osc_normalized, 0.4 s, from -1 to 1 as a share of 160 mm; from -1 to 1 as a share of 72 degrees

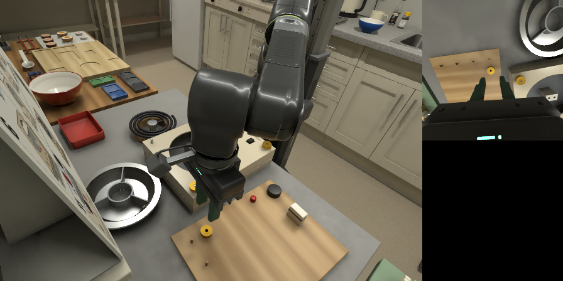R 649 318 957, 1 0 -100, -14 -99 0, 31. Base. Camera 841 507 1345, -53 -55 -65, -76 65 8

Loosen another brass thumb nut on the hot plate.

[-0.064, -0.181, 0.092, -0.001, -0.001, -0.639, 0.43, 0.000, 0.000, 0.000]
